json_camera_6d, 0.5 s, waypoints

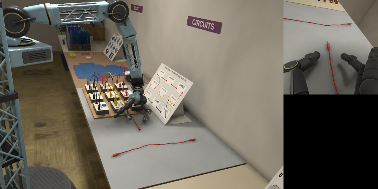R -27 142 1383, -1 84 -54, -96 -16 -23, 64, tips 0 -45 171, 30 122 159, 0 42 173, -30 125 157. Base. Camera 712, 8 -92 -39
{"arm": {"position": [-0.027, 0.142, 1.383], "rotation": [0.284, -0.512, -0.810, -0.959, -0.162, -0.234], "gripper": 0.064, "thumb": [0.000, -0.045, 0.171], "index": [0.030, 0.122, 0.159], "middle": [0.000, 0.042, 0.173], "ring": [-0.030, 0.125, 0.157]}, "base": [0.000, 0.000, 0.000]}

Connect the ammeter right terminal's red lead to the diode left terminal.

{"arm": {"position": [-0.023, 0.160, 1.364], "rotation": [0.278, -0.512, -0.813, -0.960, -0.168, -0.222], "gripper": 0.033, "thumb": [0.000, -0.030, 0.158], "index": [0.030, 0.125, 0.157], "middle": [0.000, 0.025, 0.160], "ring": [-0.030, 0.125, 0.157]}, "base": [0.000, 0.000, 0.000]}
